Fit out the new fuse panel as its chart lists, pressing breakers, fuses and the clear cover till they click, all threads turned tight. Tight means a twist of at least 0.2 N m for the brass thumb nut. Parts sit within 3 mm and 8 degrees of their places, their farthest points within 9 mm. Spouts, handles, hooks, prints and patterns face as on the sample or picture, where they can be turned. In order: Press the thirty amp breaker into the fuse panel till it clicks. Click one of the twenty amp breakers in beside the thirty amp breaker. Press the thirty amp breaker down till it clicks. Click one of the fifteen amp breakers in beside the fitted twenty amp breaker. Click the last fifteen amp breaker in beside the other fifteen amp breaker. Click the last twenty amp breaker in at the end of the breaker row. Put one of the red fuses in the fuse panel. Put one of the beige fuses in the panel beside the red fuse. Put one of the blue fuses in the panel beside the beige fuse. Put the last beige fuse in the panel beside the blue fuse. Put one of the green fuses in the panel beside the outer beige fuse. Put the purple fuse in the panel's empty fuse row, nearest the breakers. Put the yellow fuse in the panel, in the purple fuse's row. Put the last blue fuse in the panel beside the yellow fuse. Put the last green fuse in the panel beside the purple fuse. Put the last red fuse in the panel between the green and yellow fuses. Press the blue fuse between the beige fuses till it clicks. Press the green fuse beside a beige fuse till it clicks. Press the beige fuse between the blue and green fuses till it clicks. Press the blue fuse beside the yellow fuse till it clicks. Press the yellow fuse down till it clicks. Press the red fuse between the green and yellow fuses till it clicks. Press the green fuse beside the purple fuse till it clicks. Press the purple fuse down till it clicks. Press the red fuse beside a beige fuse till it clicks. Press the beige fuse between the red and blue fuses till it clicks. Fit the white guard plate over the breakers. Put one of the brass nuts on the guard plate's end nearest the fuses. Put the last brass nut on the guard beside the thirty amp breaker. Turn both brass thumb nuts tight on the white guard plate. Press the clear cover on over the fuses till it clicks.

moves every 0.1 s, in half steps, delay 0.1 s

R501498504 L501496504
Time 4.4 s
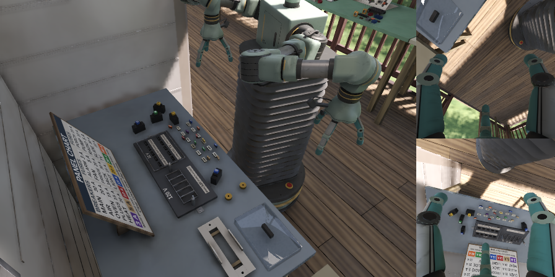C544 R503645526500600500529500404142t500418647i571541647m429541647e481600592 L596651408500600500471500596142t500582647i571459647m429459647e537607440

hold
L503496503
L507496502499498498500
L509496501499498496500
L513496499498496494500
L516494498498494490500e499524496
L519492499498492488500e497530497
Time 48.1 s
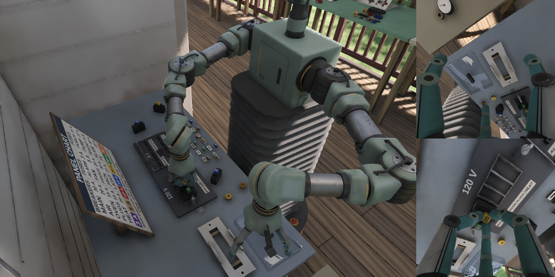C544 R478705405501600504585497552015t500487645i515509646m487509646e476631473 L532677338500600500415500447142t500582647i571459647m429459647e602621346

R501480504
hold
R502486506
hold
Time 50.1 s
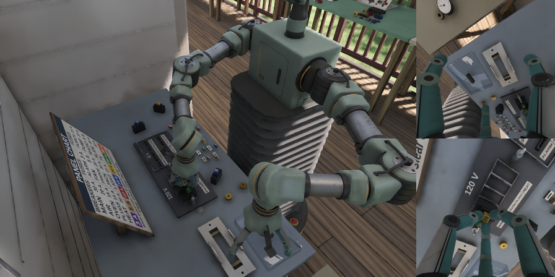C544 R478704404491599510586503552015t500486646i514508646m487508647e481628467 L532677338500600500415500447142t500582647i571459647m429459647e603621346

R508506503499500498500
R506506504497500497500
R500506506494500489500
R493508509490500485500
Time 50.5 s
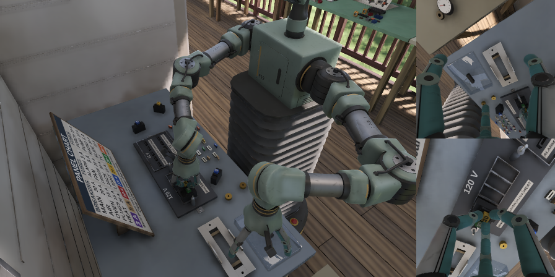C544 R479705404492599509585502552015t500486646i515508646m487507646e481629467 L532677338500600500415500447142t500582647i571459647m429459647e603621346

R489510511489500483500t501505498m511498495
R489512511491500486500
R493512509495498491500
hold
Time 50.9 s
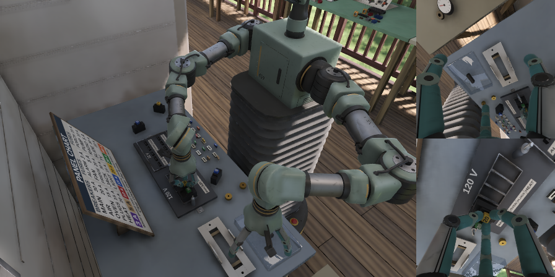C544 R478705405500600504586498552015t500487646i515508646m487509646e477631472 L532677338500600500415500447142t500582647i571459647m429459647e602621346

hold
hold
R501500502
R501494504
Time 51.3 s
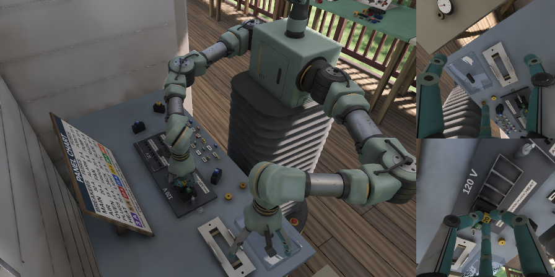C544 R478705405501600503585497552015t500487645i515509646m487509646e476631473 L532677338500600500415500447142t500582647i571459647m429459647e602621346

R501486504
R501482504
R501482504
Rt501503499i485496493m512495495
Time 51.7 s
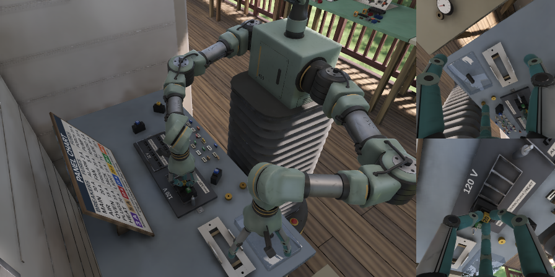C544 R478704405501600503585497552015t500487646i514509646m486509646e476630473 L532677337500600500415500447142t500582647i571459647m429459647e602621346

Rt501503499
Rt501504499
Rt501504498i486495493m513496494
Rt501504498m514497494
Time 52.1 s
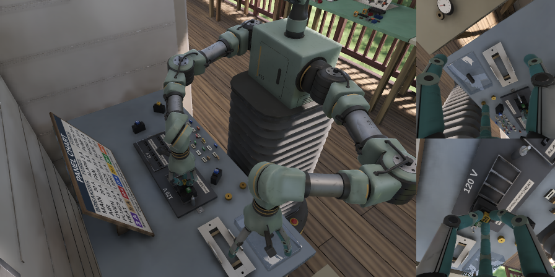C544 R478703405501600503585497552015t500486646i514509646m486508647e476630473 L532677338500600500415500447142t500582647i571459647m429459647e603621346

R503496501502498506500t501504498
R506496498505492519500t501504498
R507496497507490525500t501504498
Rt501504498
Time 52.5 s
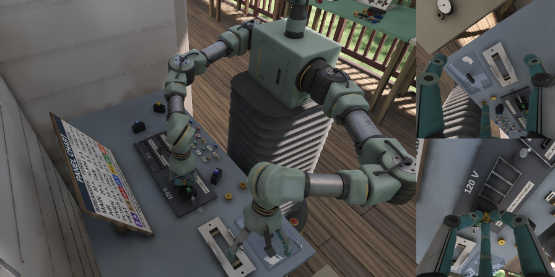C544 R478703405496600505584500554015t500486646i514509646m486508647e477629472 L532677338500600500415500447142t500582647i571459647m429459647e603621346

R504496500502496512500t501504498
Rt501504498
Rt501504498
Rt501504498m514497494
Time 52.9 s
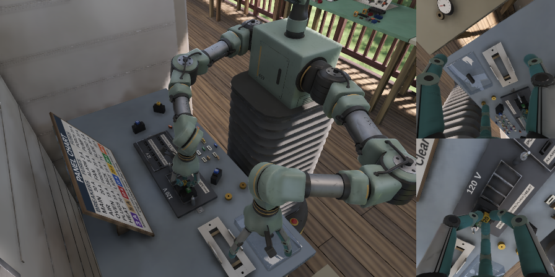C544 R478703404489599507582505556015t500486646i514509646m486508647e479627469 L532677338500600500415500447142t500582647i571459647m429459647e603621346

hold
R501500504501502497500
R503502503
R506506504
R508506503
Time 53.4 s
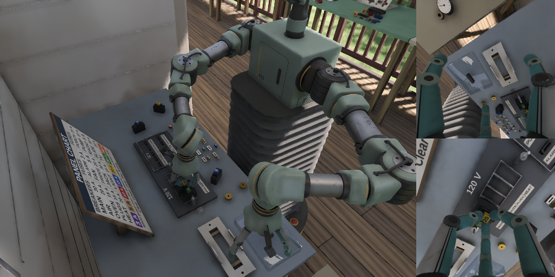C544 R478703404490599507583505556015t500486646i514509646m486508647e479627469 L532677338500600500415500447142t500582647i571459647m429459647e603621346

R508506505499502498500
R506506504499500496500
R499506509495500491500
R493508509490500485500i486495493
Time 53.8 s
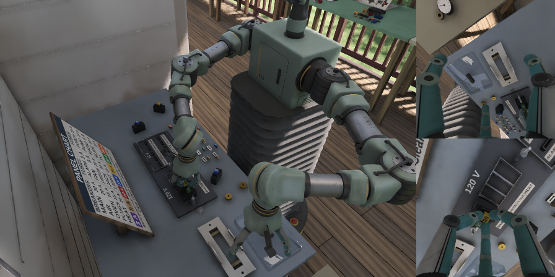C544 R479704404491599507583504555015t500486646i514508646m487507646e479628469 L532677338500600500415500447142t500582647i571459647m429459647e603621346

R489510511489500483500
R489512511492500484500
hold
hold
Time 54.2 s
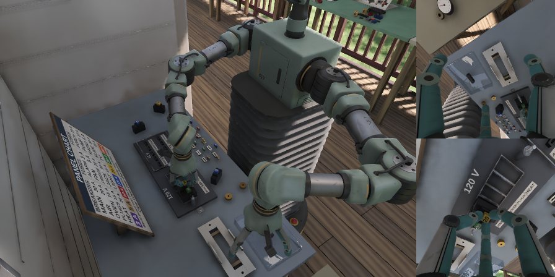C544 R478705405499600502583500555015t500487646i515508646m487508646e476631473 L532676338500600500415500447142t500582647i571459647m429459647e603621346

Rt501503499
R499508503t501503499
Rt501503499
Rt501503499m512497495
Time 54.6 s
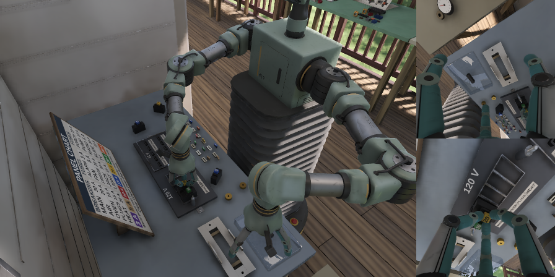C544 R478705405501600501583499555015t500487645i515509646m487508646e475631474 L533677338500600500415500447142t500582647i571459647m429459647e602621346

R500504504t501503499i485495493
R499496503t501503499
R501490502t501503499
R501482502t501503499
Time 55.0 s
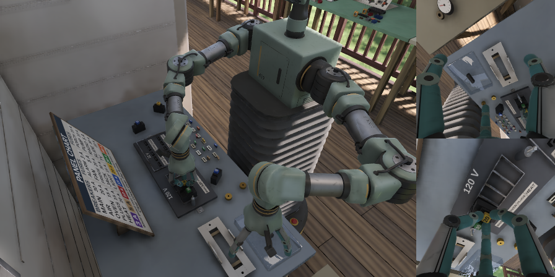C544 R477705406501600501583498555015t500487646i515509646m487509646e475631474 L532677338500600500415500447142t500582647i571459647m429459647e602621346

R501480504t501503499
Rt501503499
Rt501503498
Rt501503498
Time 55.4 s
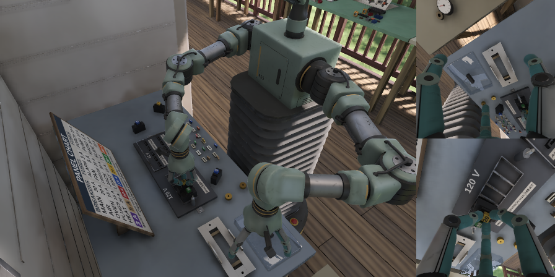C544 R477703405501600501583498555015t500486646i515508646m487509646e475629474 L532677338500600500415500447142t500582647i571459647m429459647e603621346

Rt501504498
Rt501503499
R503496501501502502500t501503499
R506498498509506512500t501503499i485496493
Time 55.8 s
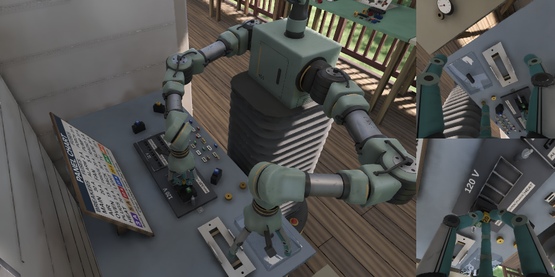C544 R477703405501600501583498555015t500486646i515508646m487509646e475629474 L532677338500600500415500447142t500582647i571459647m429459647e603621346

R510498492517512521500t501504499
R510496492517510521500t501504499
R507496495510508515500t501504498m512496494
Rt501503498
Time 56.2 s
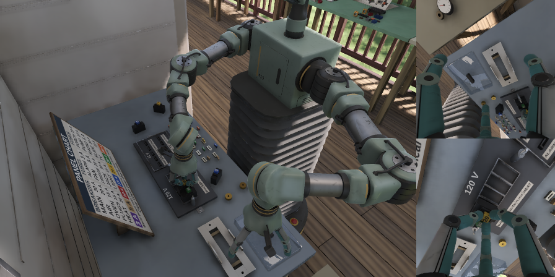C544 R478703404493599508586502552015t500486646i515509646m487509646e480628469 L532677338500600500415500447142t500582647i571459647m429459647e603621346

Rt501503498
Rt501503498
Rt501504499
Rt501504499
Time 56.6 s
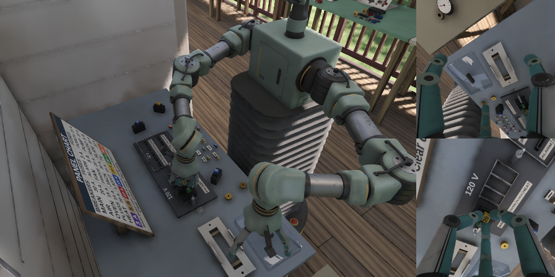C544 R478703404490599510586504550015t500486646i514509646m487508646e481627467 L532677338500600500415500447142t500582647i571459647m429459647e603621346

Rt501504499
R503500503500496500500t501504498
R506502504500494500500t501504498
R508504505t501504498
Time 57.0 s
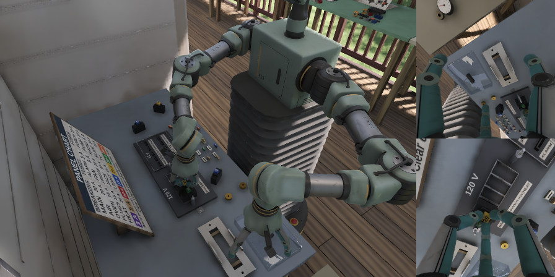C544 R478703404490599510586504550015t500486646i514509646m487508646e481627467 L532677338500600500415500447142t500582647i571459647m429459647e603621346

R508506505t501503498m513497494
R508506503t501503498
R506506504499500496500t501503498
R500506506495500491500t501504499m512497495
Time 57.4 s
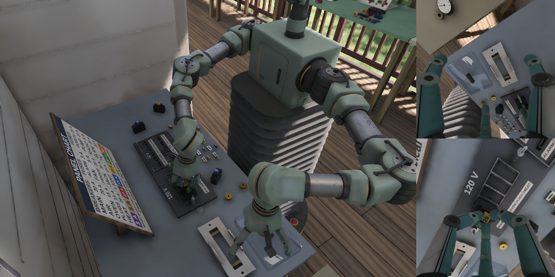C544 R479704404490599510585504552015t500486646i515509646m487508646e481628467 L532677338500600500415500447142t500582647i571459647m429459647e603621346

R493508509490500485500t501504499
R490510512490500485500t501504498
R489512511491500486500t501504498m511498496
R493510509495500491500t501504498
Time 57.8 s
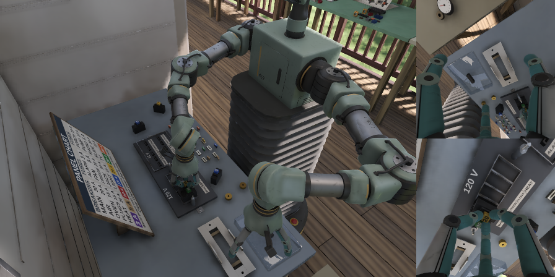C544 R479705405496600506585500552015t500486646i515508646m487508646e478630470 L532677338500600500415500447142t500582647i571459647m429459647e603621346

R496510506t501503499
Rt501503499
R499508503t501503499
Rt501503499
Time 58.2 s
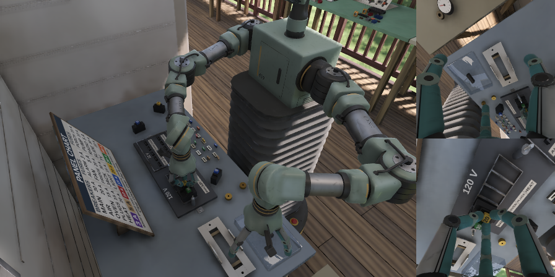C544 R478705405500600503585498552015t500487646i515509646m487509646e476631472 L532677338500600500415500447142t500582647i571459647m429459647e602621346

Rt501503499
R500504504500500500500t501503499
R500498504t501503499
R501490502t501503499
R501484502t501503499
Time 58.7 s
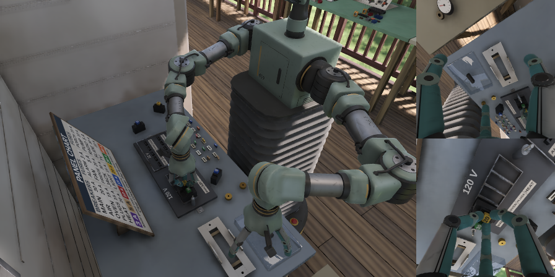C544 R478705405500600503585498552015t500487646i515509646m487509646e476631473 L532677338500600500415500447142t500582647i571459647m429459647e602621346

R501480504t501503499m512496495
Rt501503499
Rt501503498
Rt501504498
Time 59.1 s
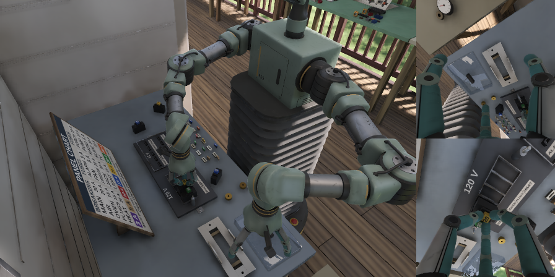C544 R478703405500600503585498552015t500487646i514509646m486509647e476629473 L532677338500600500415500447142t500582647i571459647m429459647e603621346

Rt501504498
Rt501503498
R501498502501500502500t501503498
R504498499506498511500t501503498
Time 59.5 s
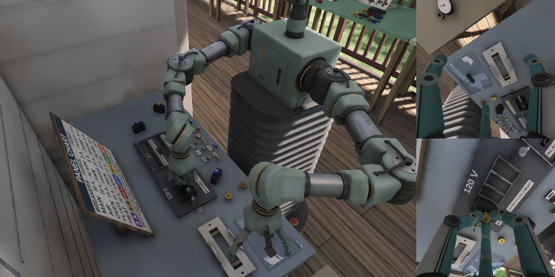C544 R478703405500600503585498552015t500487646i514509646m486509647e476629473 L532677338500600500415500447142t500582647i571459647m429459647e603621346

R507498495510498520500t501503499
R507496495509498518500t501503499
R506496498t501503499
Rt501504498
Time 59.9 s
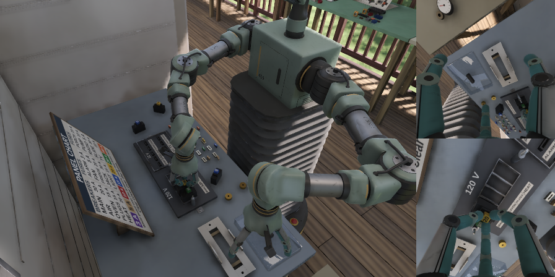C544 R478703404491599508585503553015t500486646i514509646m486508647e480627469 L532677337500600500415500447142t500582647i571459647m429459647e603621346

R500496504501500502500t501504498
R500496504t501504498
Rt501503499m513497494
R503498503t501503499
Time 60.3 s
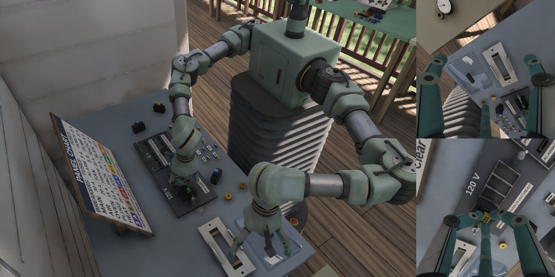C544 R478703404491599508585503553015t500487646i514509646m486508647e480627468 L532677338500600500415500447142t500582647i571459647m429459647e603621346

R503502503t501503499
R506504504499498498500t501504498
R508506503t501504498
R508506505t501504498
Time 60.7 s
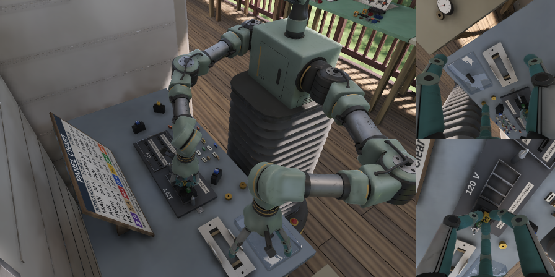C544 R478704404491599508584503554015t500487646i514509646m486508647e480628468 L532677338500600500415500447142t500582647i571459647m429459647e603621346

R508506505499500498500t501503499
R504504505498500494500t501503499
R497506508493500488500t501503499
R491508510489500483500t501504498
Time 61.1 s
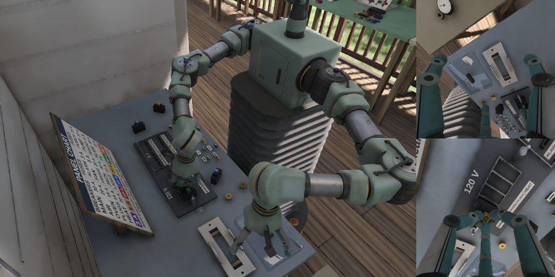C544 R479705404493599508584502554015t500486646i514508646m487507646e480628469 L532677338500600500415500447142t500582647i571459647m429459647e603621346

R487510511489500483500t501504498
R489510511t501504498
R494510507495500493500t501503499
R497508503t501503499m512497495
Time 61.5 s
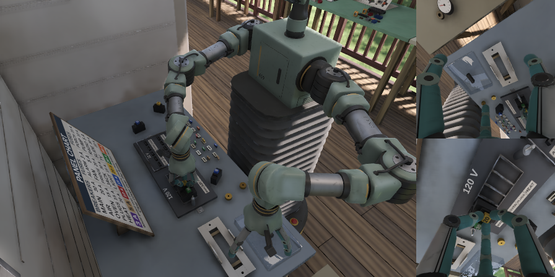C544 R478705405501600502584498554015t500487645i514509646m487508646e476631473 L532676338500600500415500447142t500582647i571459647m429459647e603621346

Rt501503499i485495493
Rt501503499
Rt501503499
Rt501502499
R500500504
R501492504
R501486502t501503499
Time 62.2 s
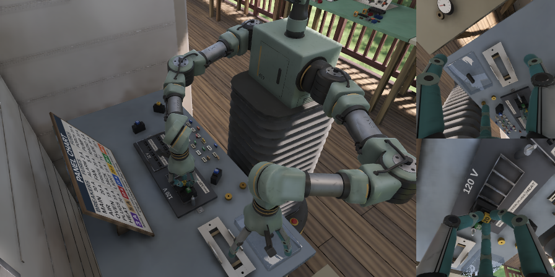C544 R477705405502600502584497554015t500487645i515509646m487509646e475631474 L532677338500600500415500447142t500582647i571459647m429459647e602621346

R501480502t501503499
Rt501503499
R502486506t501503499
Rt501503499
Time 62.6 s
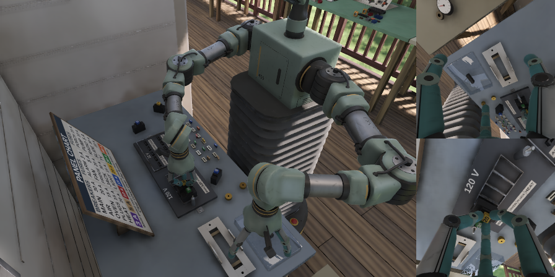C544 R477704405502600502584497554015t500487646i514509646m486508646e475630474 L532677337500600500415500447142t500582647i571459647m429459647e603621346

Rt501503499
Rt501504498
Rt501504498
R500496504496500501500t501503498
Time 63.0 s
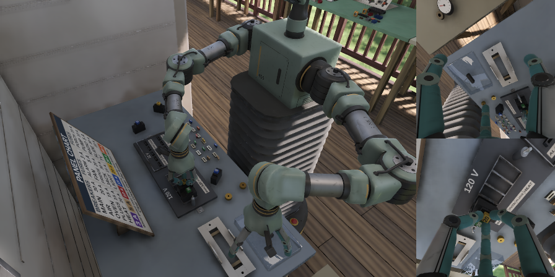C544 R477703405502600502584497554015t500487646i514509646m486508646e475629474 L532677338500600500415500447142t500582647i571459647m429459647e603621346

R499496509486502503500t501503499
R497498514480504503500t501503499
R498498516477504500500t501503499
R499500515480502499500t501504498
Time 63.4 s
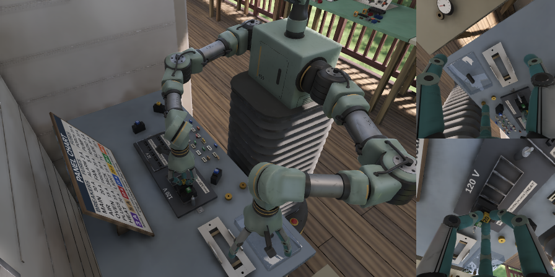C544 R477703406500600497585501553015t500486646i514509646m486508646e472630477 L532677337500600500415500447142t500582647i571459647m429459647e603621346

Rt501504498
R503502507t501503498
R504502505t501503499
R504504505t501503499
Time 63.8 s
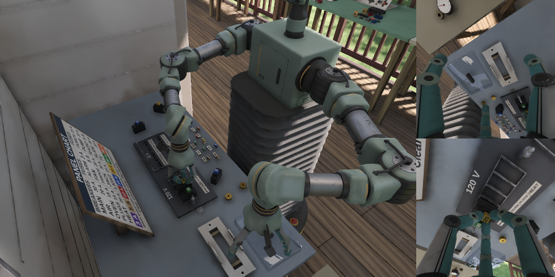C544 R477704407501599488585505552015t500487646i514509646m486508646e468631483 L532677338500600500415500447142t500582647i571459647m429459647e603621346

R503504507t501503499
R503504503506500500500
R503504497513500501500t501504498
R503504490520500501500t501504498
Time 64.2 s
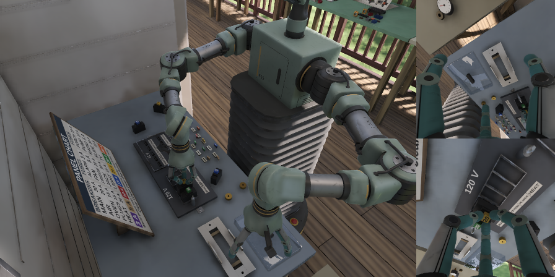C544 R477705408501599489585505552015t500486646i514509646m486508646e468632483 L532677338500600500415500447142t500582647i571459647m429459647e603621346

R502506489519500504500
R502504493514500503500
R501502497t501503499
Rt501503499
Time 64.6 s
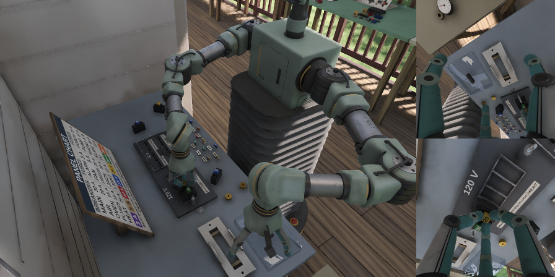C544 R477706406500600499585501552015t500487646i514509646m486508646e474631476 L532677337500600500415500447142t500582647i571459647m429459647e603621346

Rt501503499
Rt501503498
Rt501503498
R503500503t501505498i483493491m514496494
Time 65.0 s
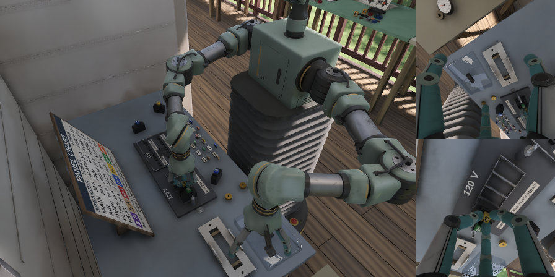C544 R477706406499600500585500553015t500487646i514509646m486509646e474631475 L532677338500600500415500447142t500582647i571459647m429459647e603621346

R503506503t501506497i482493490m515496493
R502516506t501506497
R502524506t501506497i483494491m515496493
R502530506t501505498i482494491
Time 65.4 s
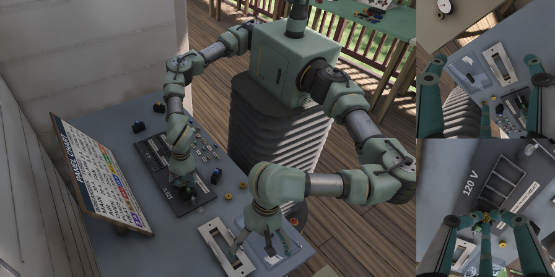C544 R477707406500600500585500552014t500487646i515508646m488508646e474632475 L532676338500600500415500447142t500582647i571459647m429459647e603621346

R502534506t501505498m514496494
R502540506t500508496i486492493m512492494
hold
R500536504
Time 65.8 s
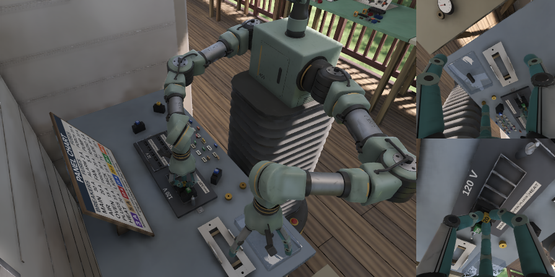C544 R477708406500600499585501553013t500487645i515507646m489508645e474632475 L533676338500600500415500447142t500582647i571459647m429459647e602621346

R500524504
R499512503504500500500
R498498501
R500488500
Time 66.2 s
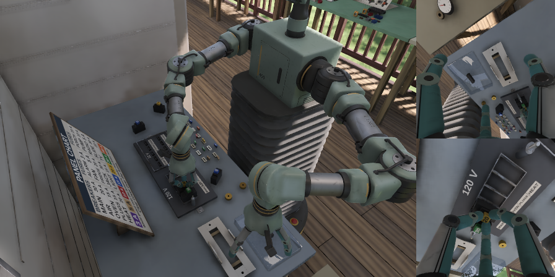C544 R477708406500600499585500553013t500487645i515507646m488508645e474633475 L532677338500600500415500447142t500582647i571459647m429459647e602621346

R500486500
Rm515493492
hold
hold
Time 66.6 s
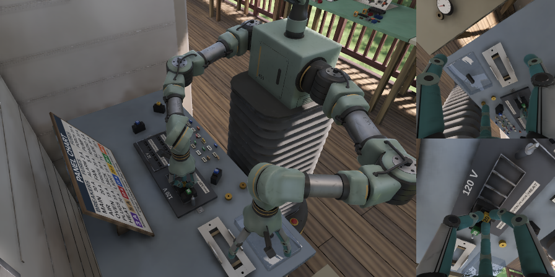C544 R477707406500600501585499553014t500487645i515508646m487508646e475631474 L532677337500600500415500447142t500582647i571459647m429459647e602621346

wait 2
R501494504t500504498i493496496m508496496
R501496504t500499500i499500500m500499500
Rt500498500i501501500m499501500
Rm499501500
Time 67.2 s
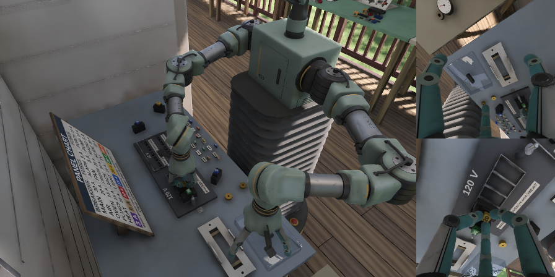C544 R477707406500600501585500553016t500486646i516508647m486508647e475631474 L532677338500600500415500447142t500582647i571459647m429459647e603621346

R501496504
R501494504
R501486504
R501478504
R500474506499500498500t500499500
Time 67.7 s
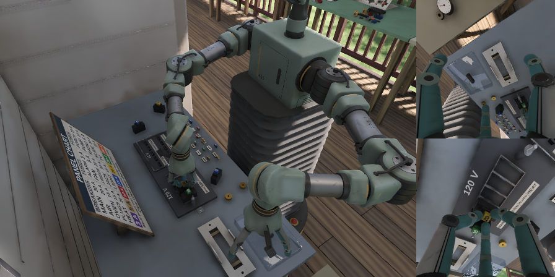C544 R477706406500600501585500553018t500485645i517509647m485509647e475631474 L532677338500600500415500447142t500582647i571459647m429459647e603621346

R502474506t500498501i499500500
R500480504t500498501m499500500
Rt500498501
hold
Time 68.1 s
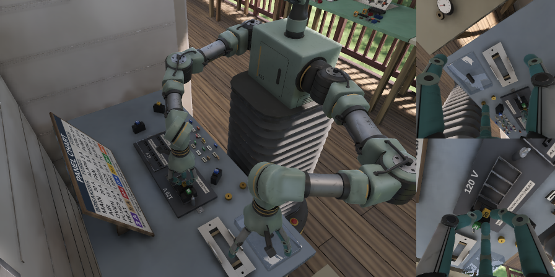C544 R477702406500600500585500553019t500484646i516509647m485509647e474628475 L532677338500600500415500447142t500582647i571459647m429459647e603621346

R501496504
Rt500499500
hold
R504496500500518500500t500505500i496498500m505498500
R506494493500550500500t500505500
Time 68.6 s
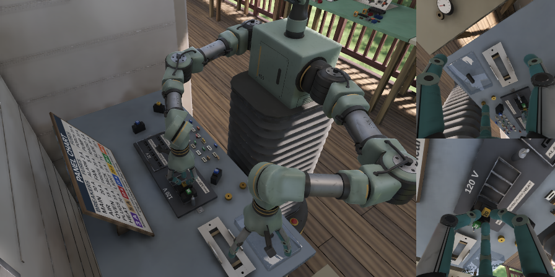C544 R477702406500600500585499552020t500482647i516509647m484509647e474628475 L532677338500600500415500447142t500582647i571459647m429459647e603621346

R511494485500582500500t500505500i496498500m505497500e518520485
R514494482500604500500t500505500i496497500m505497500
R516496479500614500500t500505500i496497500m505497500
R514498480500618500500t500505500i496497500m505497500
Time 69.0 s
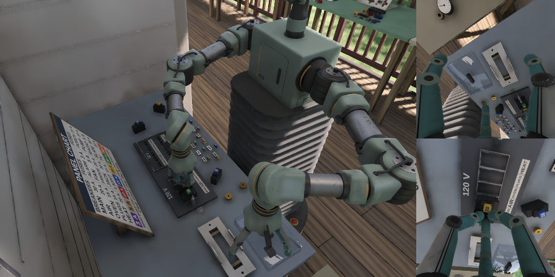C544 R479701403501600500599499512008t500489647i511506647m490506647e475630473 L532677338500600500415500447142t500582647i571459647m429459647e603621346

R514498480500620500500t500505500i495498500m505497500
R514498480499620503500t500505500i495498500m504497500
R514502482501616502500t500504498i495497497m506497497
R514506482500608500500t500505498i494496497m507495496
